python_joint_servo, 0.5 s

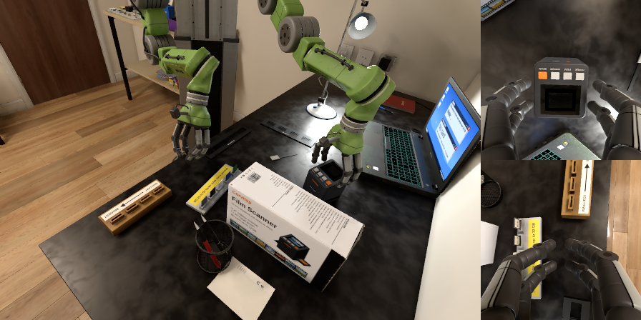R joints -27 4 -2 104 125 107 -58, 501 -83 831, 41 -19 -89, -63 -76 -12, 13, tips 18 -14 146, 18 14 147, -18 14 146, -18 -14 146. L joints 14 26 27 38 36 -112 39, 604 324 842, -1 0 -100, -96 -28 1, 90, tips 18 54 147, 18 -52 147, -18 -52 147, -18 51 147. Torso joints 759. Base. Camera 1058 -51 1303, -73 17 -66, 15 99 8
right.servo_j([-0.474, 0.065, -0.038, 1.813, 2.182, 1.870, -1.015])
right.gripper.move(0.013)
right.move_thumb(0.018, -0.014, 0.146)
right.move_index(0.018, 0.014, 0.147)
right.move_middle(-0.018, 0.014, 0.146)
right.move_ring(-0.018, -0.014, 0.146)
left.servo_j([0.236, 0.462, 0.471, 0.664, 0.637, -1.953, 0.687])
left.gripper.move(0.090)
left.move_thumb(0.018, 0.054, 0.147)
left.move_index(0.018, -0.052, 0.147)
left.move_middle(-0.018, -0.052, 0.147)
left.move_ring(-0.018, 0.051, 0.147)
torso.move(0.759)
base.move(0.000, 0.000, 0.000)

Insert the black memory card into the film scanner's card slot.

right.servo_j([-0.477, 0.404, -0.083, 1.404, 2.249, 1.717, -0.901])
right.move_thumb(0.018, -0.015, 0.147)
right.move_middle(-0.018, 0.014, 0.147)
right.move_ring(-0.018, -0.014, 0.147)
left.servo_j([0.236, 0.519, 0.351, 0.615, 0.557, -1.790, 0.607])
left.gripper.move(0.096)
left.move_thumb(0.018, 0.056, 0.146)
left.move_index(0.018, -0.056, 0.147)
left.move_middle(-0.018, -0.056, 0.147)
left.move_ring(-0.018, 0.057, 0.146)
